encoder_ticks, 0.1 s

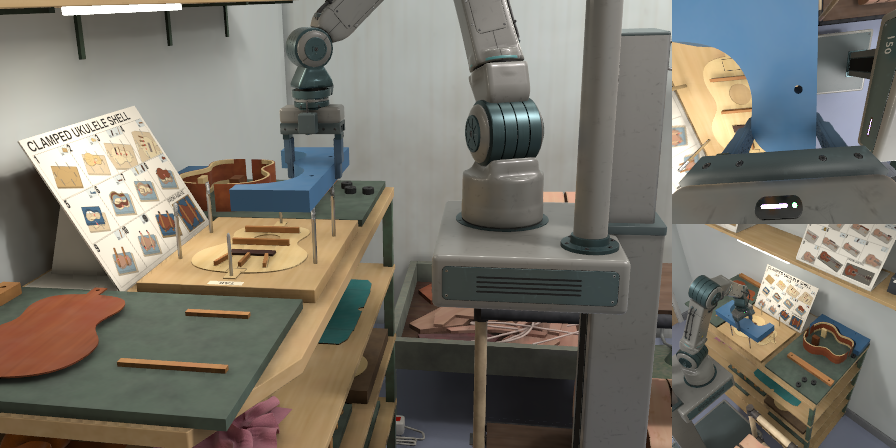R joints 67 20 81 131 -27 50 -58, 401 24 1045, 0 -1 -100, -100 1 0, 78. Torso joints 565. Base. Camera 81 1357 1346, 20 -94 -28, -98 -20 -4
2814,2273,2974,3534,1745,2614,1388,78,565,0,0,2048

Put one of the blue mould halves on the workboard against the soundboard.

2805,2282,2961,3539,1739,2601,1391,67,565,0,0,2048
